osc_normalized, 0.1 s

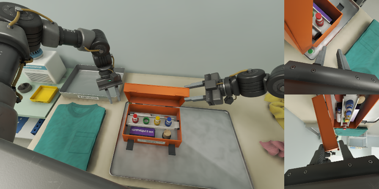R 532 -44 255, 1 83 -55, -94 -18 -29, 44. L 485 280 141, -37 -33 -87, -66 75 0, 31. Base. Camera 123 23 689, 61 19 -77, 30 -95 0

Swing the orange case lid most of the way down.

[-0.108, -0.018, -0.064, 0.023, -0.142, -0.003, 0.11, 0.000, 0.000, 0.000, 0.000, 0.000, 0.000, 0.44, 0.000, 0.000, 0.000]
